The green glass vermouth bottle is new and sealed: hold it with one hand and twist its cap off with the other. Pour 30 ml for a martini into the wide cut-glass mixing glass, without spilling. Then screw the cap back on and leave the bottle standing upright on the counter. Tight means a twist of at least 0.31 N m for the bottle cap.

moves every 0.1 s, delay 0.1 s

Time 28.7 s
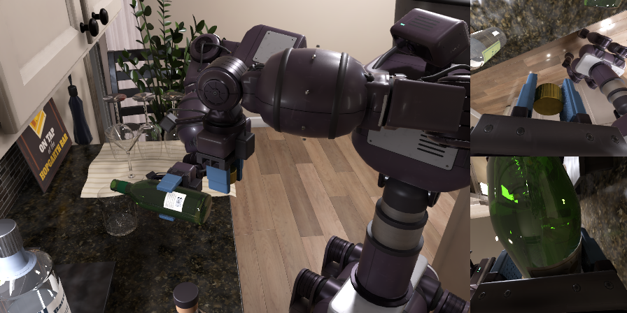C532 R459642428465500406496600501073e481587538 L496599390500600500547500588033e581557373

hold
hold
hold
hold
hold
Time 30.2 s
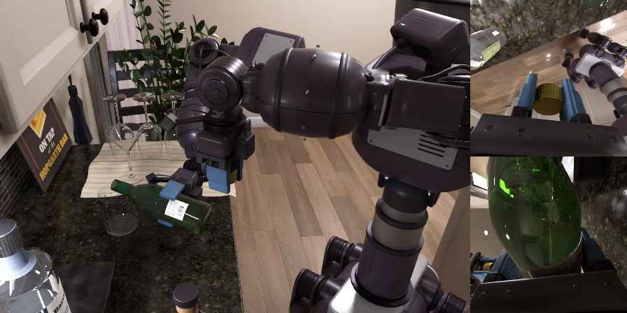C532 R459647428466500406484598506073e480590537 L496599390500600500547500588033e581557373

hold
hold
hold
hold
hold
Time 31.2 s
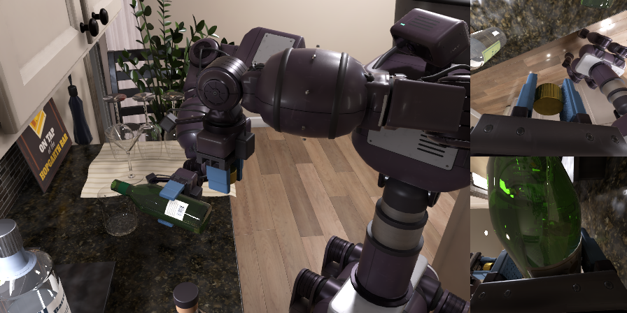C532 R459647428466500406484598506073e480589537 L496599390500600500547500588033e581557373

hold
hold
hold
hold
hold
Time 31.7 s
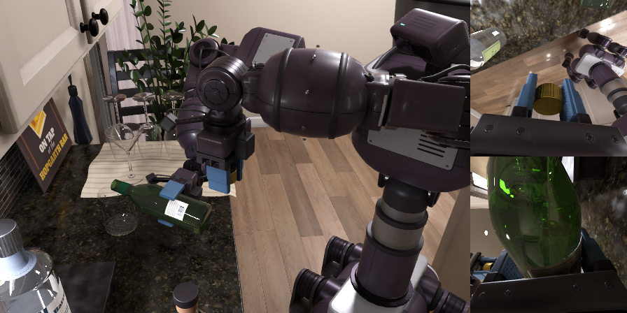C532 R459647428466500406484598506073e480589537 L496599390500600500547500588033e581557373

hold
hold
hold
hold
hold
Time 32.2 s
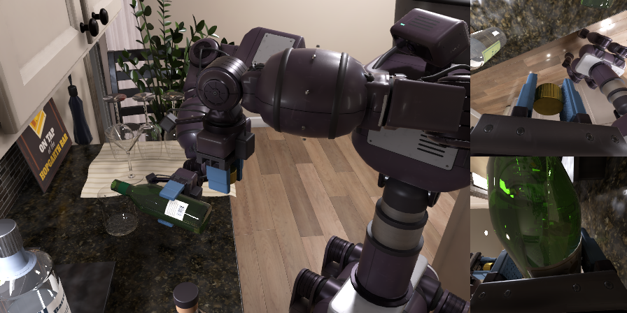C532 R459647428466500406484598506073e480589537 L496599390500600500547500588033e581557373

hold
hold
hold
hold
hold
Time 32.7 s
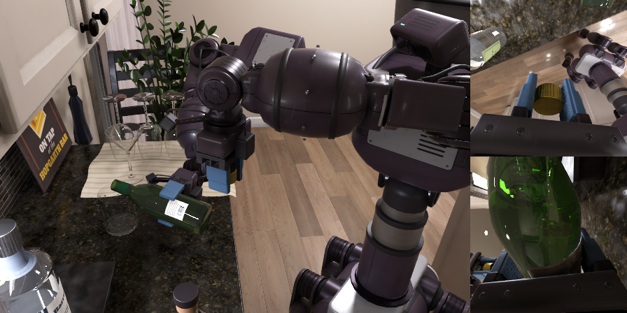C532 R459647428466500406484598506073e480589537 L496599390500600500547500588033e581557373

hold
hold
hold
hold
hold
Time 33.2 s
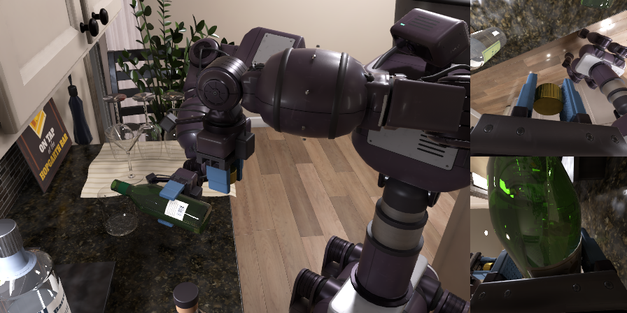C532 R459647428466500406484598506073e480589537 L496599390500600500547500588033e581557373

hold
hold
hold
hold
hold
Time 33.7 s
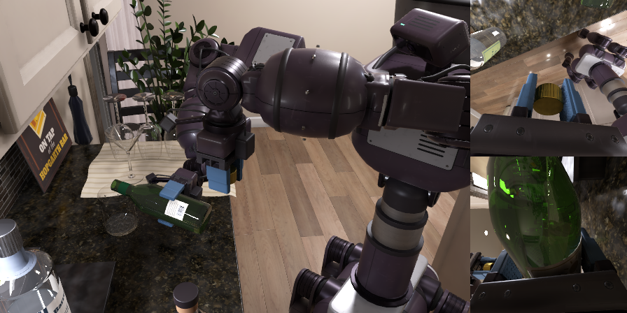C532 R459647428466500406484598506073e480589537 L496599390500600500547500588033e581557373

hold
hold
hold
hold
hold
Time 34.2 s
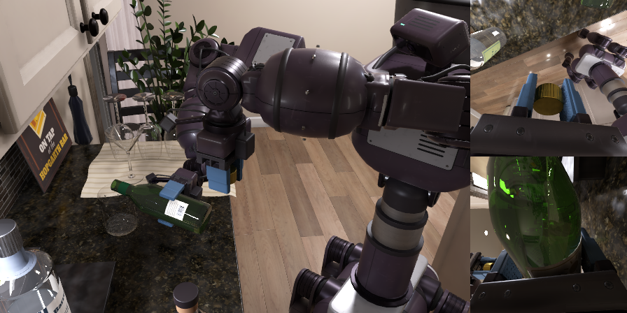C532 R459647428466500406484598506073e480589537 L496599390500600500547500588033e581557373

hold
hold
hold
hold
hold
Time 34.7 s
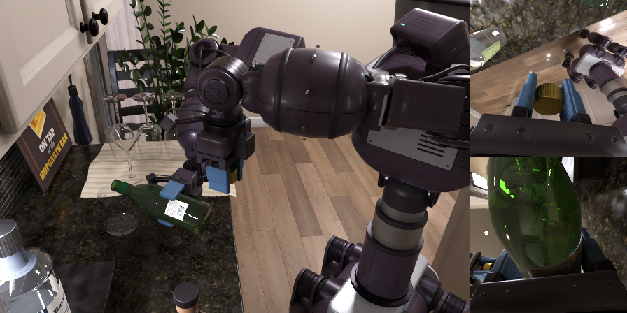C532 R459647428466500406484598506073e480589537 L496599390500600500547500588033e581557373

hold
hold
hold
hold
hold
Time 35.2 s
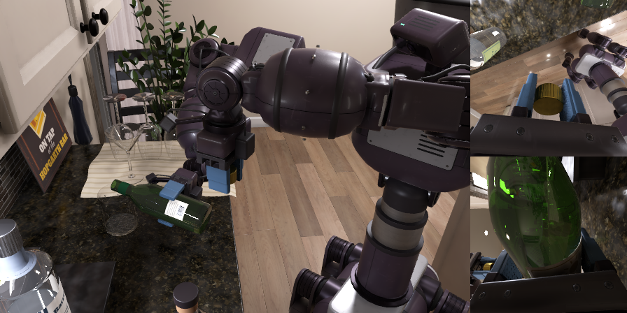C532 R459647428466500406484598506073e480589537 L496599390500600500547500588033e581557373

hold
hold
hold
hold
hold
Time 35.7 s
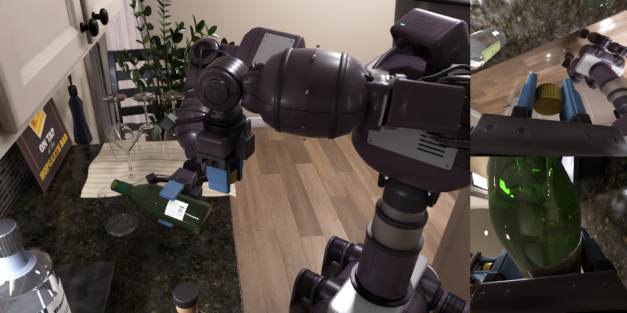C532 R459647428466500406484598506073e480589537 L496599390500600500547500588033e581557373

hold
hold
hold
hold
hold
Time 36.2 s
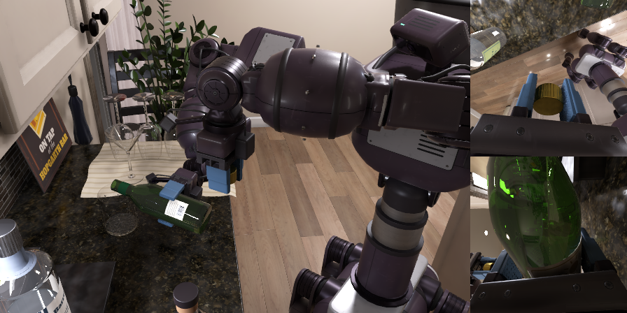C532 R459647428466500406484598506073e480589537 L496599390500600500547500588033e581557373

hold
hold
hold
hold
hold
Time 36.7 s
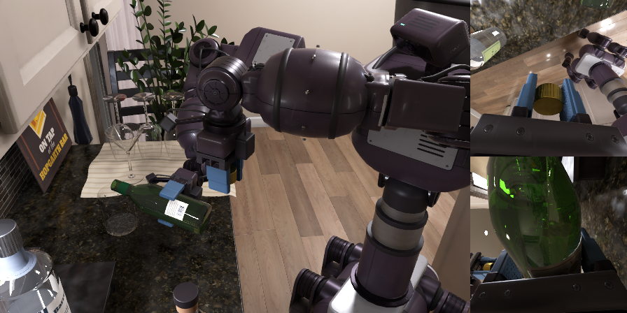C532 R459647428466500406484598506073e480589537 L496599390500600500547500588033e581557373

hold
hold
hold
hold
hold
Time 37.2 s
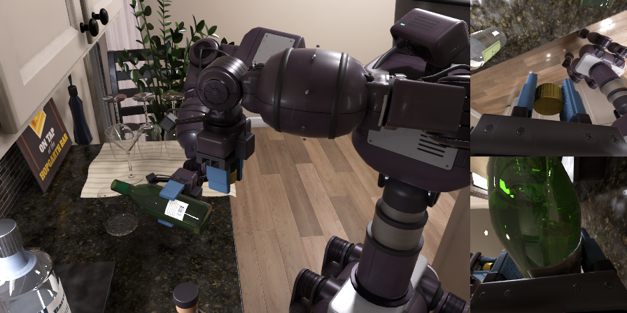C532 R459647428466500406484598506073e480589537 L496599390500600500547500588033e581557373

R500498500501500502500
R500497500502500506500
R501495500503500510500
R501494500504500513500
R501494498505500515500e499494497
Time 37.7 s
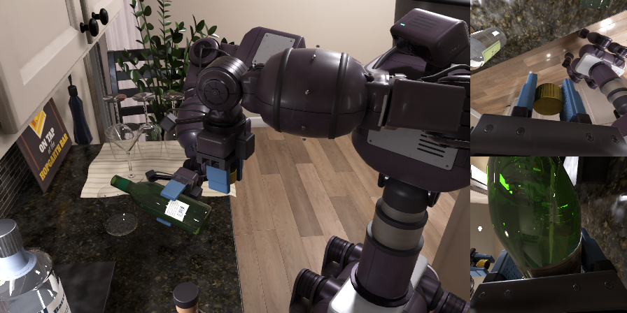C532 R459646428466500406474596510073e480589537 L496599390500600500547500588033e581557373

R503494496506500517500
R506494491506500517500
R510495487506500517500
R514495480506500518500
R517497475506500518500
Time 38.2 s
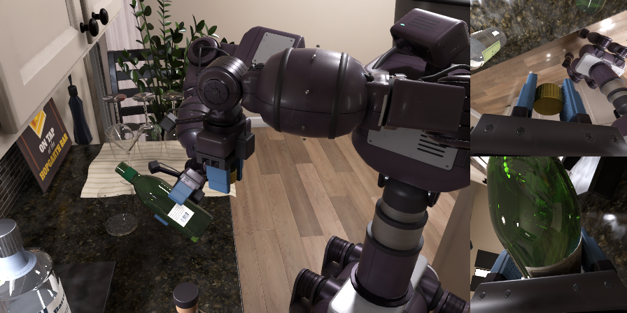C532 R462644424466500406447583519073e480588535 L496599391500600500547500588033e581557373

R521498470506500517500
R523498467506500517500
R524499465506500518500
R524500464506500518500e491511465
R524502464507500518500
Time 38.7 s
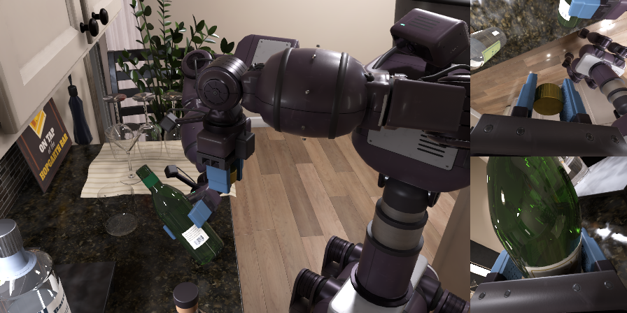C532 R472644408465500406425559528073e476594524 L496599390500600500547500588033e581557373

R524502464507500518500
R523503466507500518500 L498500499501501502500
R522503468506500517500 L496501499502503503500
R519503472506500518500 L493504497503505505500
R517504476506500518500e500504468 L491505496504506506500
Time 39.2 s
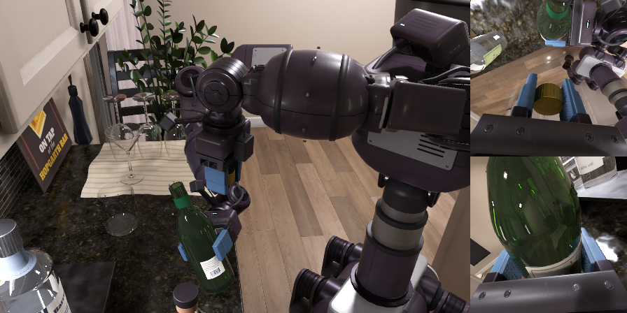C532 R483646391465500406411530533073e472600505 L495599390497600502550500587033e581557372

R512504483506500517500e500500474 L489505496505507508500
R509503488505500514500 L490506496505507508500
R505503494505500511500 L492511497504506508500
R502500497503500508500 L493515498504504507500
L497515499504502505500
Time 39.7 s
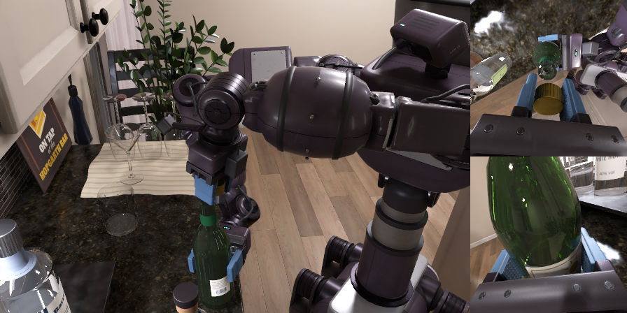C532 R488648384465500406406505535073e472602494 L490602388487599510558500581033e582562369

R500499500500500502500 L499512500503501503500
R500499500 L500506500
hold
L501500501
hold
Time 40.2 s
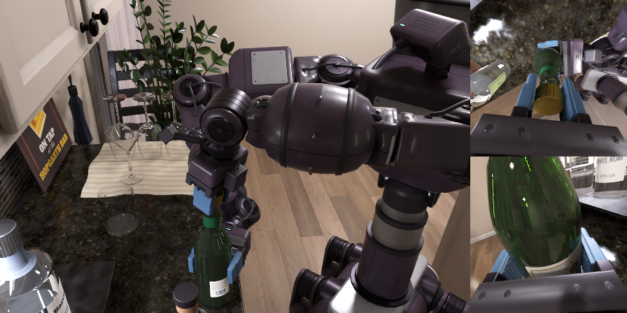C532 R488648383465500406406500535073e472602493 L489607388482597514560500580033e583566366

hold
L499503501
L498506502
L499508502
L500507501
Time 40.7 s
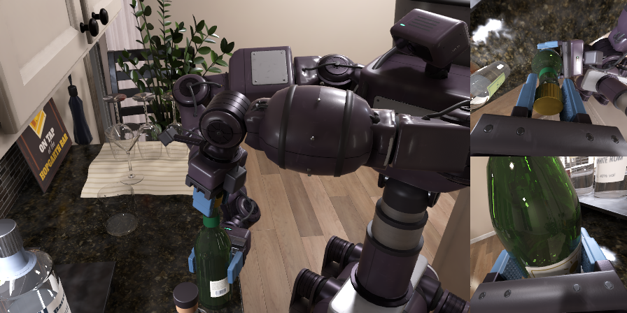C532 R488648383465500406406500535073e472602493 L489609388482597514560500580033e582566366

L501505501
L500503501
L499502502
L498501502
L497500502
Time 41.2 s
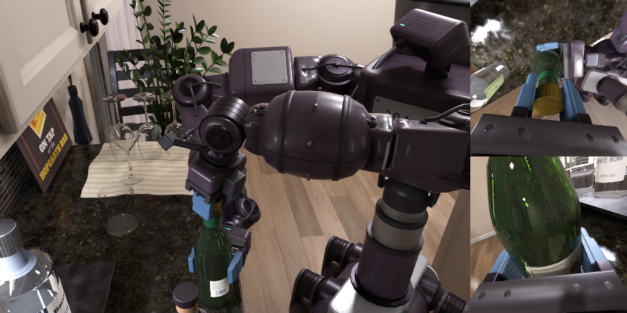C532 R488648383465500406406500535073e472602493 L489611389482597514560500580033e582567366

L497499502
L498499502498500499500
L499500502497500497500
L500500501495500494500
L500501501494500491500
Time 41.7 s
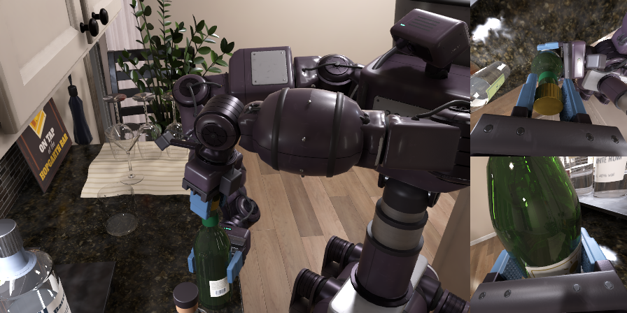C532 R487648383465499406406502535073e472602493 L488611389485598511560500580033e580567368

L500501501493500490500
L501502501493500491500
L502502500495500494500
L502503499497500496500
L501503499
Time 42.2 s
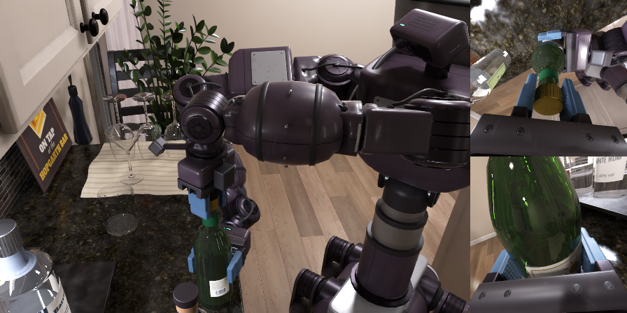C532 R487648384465499406406501535073e472602493 L488612389499600501560500580033e575567378

L501503500
L501502500
hold
L500500500
hold
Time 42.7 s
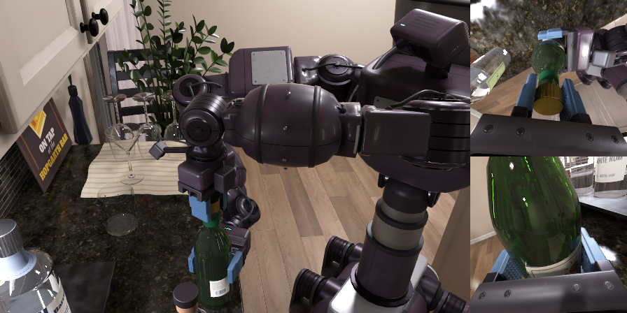C532 R488648383465500406406501535073e472602493 L489613389500600500560500580033e575568378

hold
L501501500
L502503500
L501505500
L501504500500504500500
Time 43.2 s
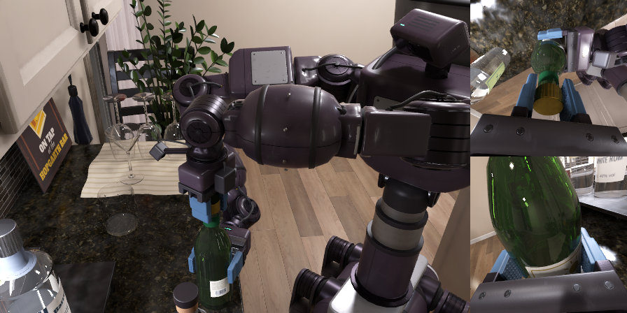C532 R488648383465500406406501535073e472602493 L489614389500600500560500580033e575568378

L500503500500522500500
L501501501501543500500
L501501501501556500500
L501501501501560500500
L501501500500560500500
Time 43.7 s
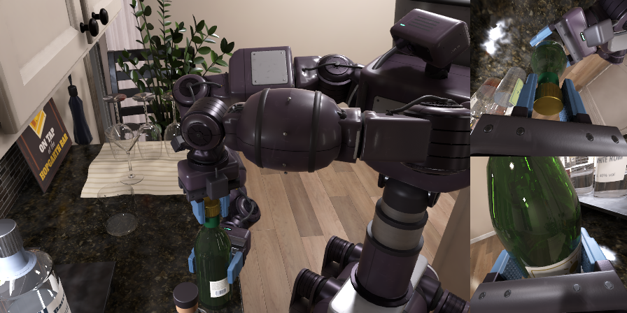C532 R488649383465500406406500535073e472602493 L489615389500600500594500534033e575569377

L501501500500559500500
L501501500500559500500
L501502500500559500500
L500502500500560500500
L500502499500560500500
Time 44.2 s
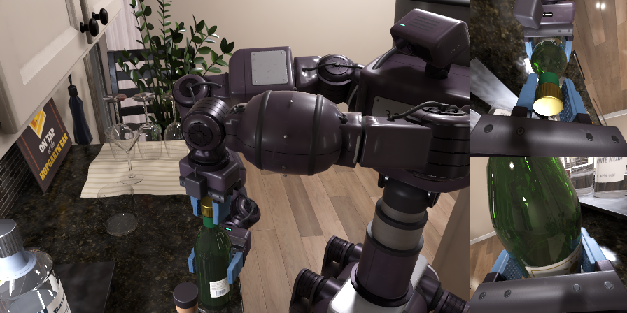C532 R488649383465500406406501535073e472602493 L489615389500600500584500446033e575571376

L500501499500559500500
R501497500501499501500 L500501499500559500500
L500501499500559500500
L500502499500560501500
L500502499500560501500
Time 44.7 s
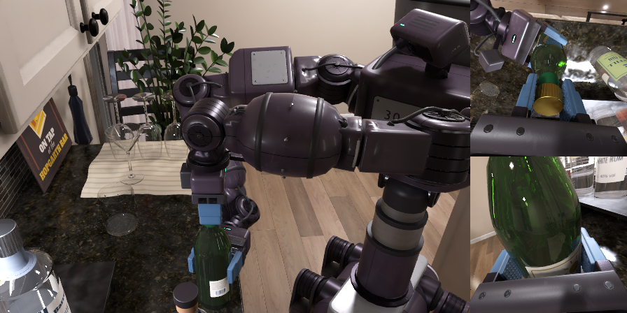C532 R487648383466500406406501534073e472602493 L490615389501600500488500401033e575573376

L499502499500559500500
R501498500 L499502500500559500500
L499502500500559501500
L499502500500560501500
L499502500501560501500
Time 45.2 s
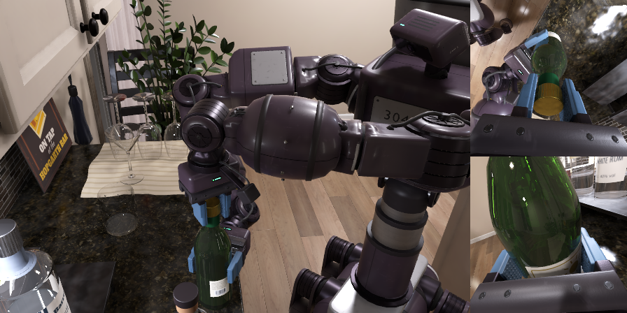C532 R488649383466500406406500534073e472602493 L490615388501600500409501459033e575574375

L498502501500559501500
L498502501500559501500
L499502501500560501500
L499502501501560500500
L499502501501559500500
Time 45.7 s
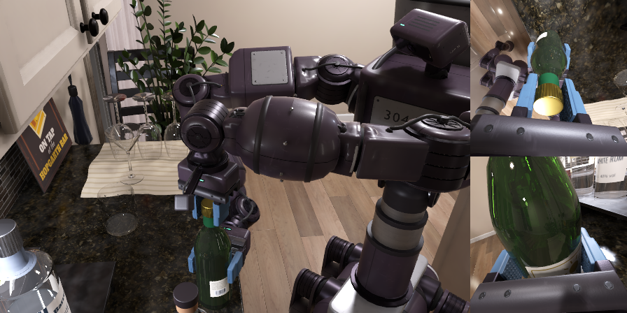C532 R488649383466500406406500534073e472602493 L489616388501600500412501547033e574575376

L499502502501555500500
L499502502501537501500
hold
L500502501501503501500
hold
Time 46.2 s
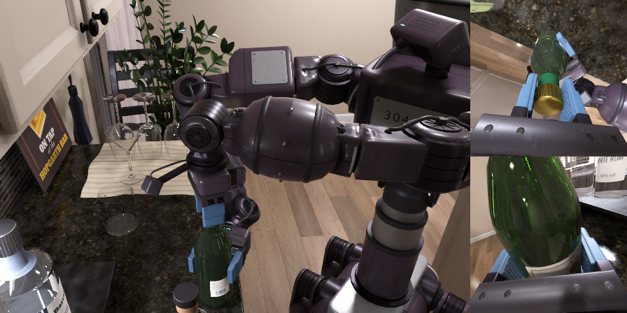C532 R488649384466500406406500534073e472601493 L489616388501600500466501594033e574576376

hold
L500502501500500501512
hold
hold
L500501501501499500500
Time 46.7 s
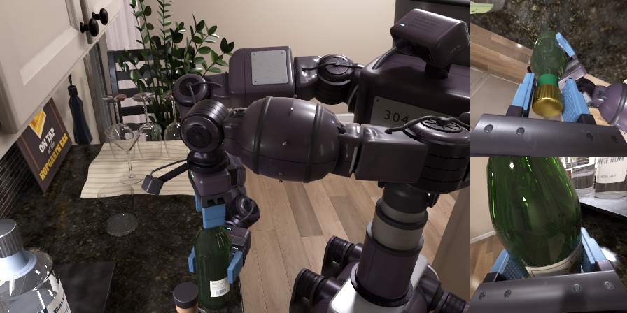C532 R488648383466500406406500534073e472601493 L489616388500600499467501594040e574576376

L501499500501489500500
L502497499500472500500
L503497499499458501500
L502498499499453501500
L501499500500452501500
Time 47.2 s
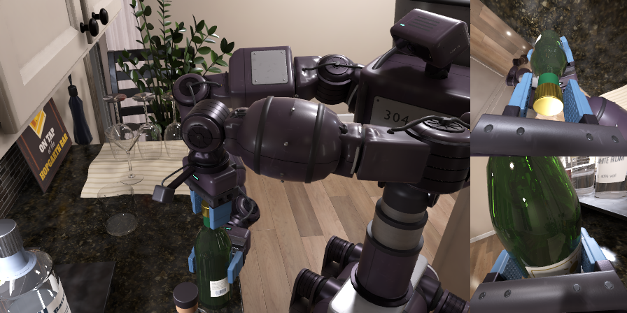C532 R488648383466500406406500534073e472601493 L489616388500600500439500579045e575575375

L500499500500452500500
L500499500500452500500
L500500501500452500500
L500500501500452501500
L500500500499452501500
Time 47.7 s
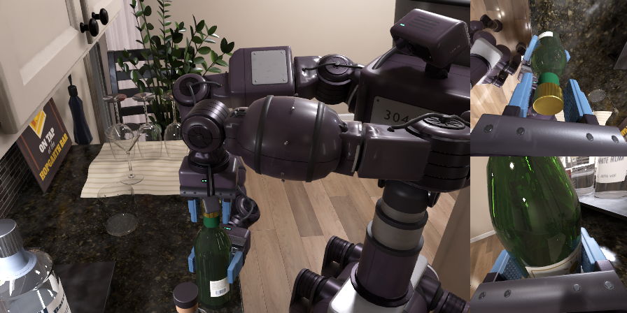C532 R488648383466500406406500534073e472601493 L489616388500600500400500500045e575575375

L501499500499462500493
L501499500500480500500
hold
hold
L500500500500500500493
